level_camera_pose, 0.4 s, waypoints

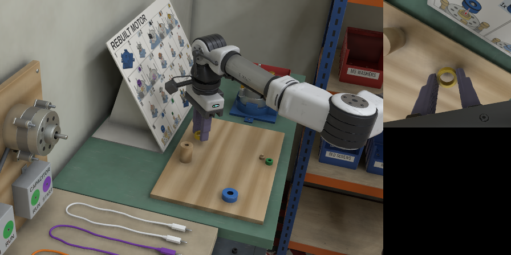R 78 697 1109, 0 100 0, -45 0 89, 28. Camera 737, 4 53 85, 100 -8 0
R519674527500600500455500589028

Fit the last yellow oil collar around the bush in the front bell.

R523654531500600500455500589025
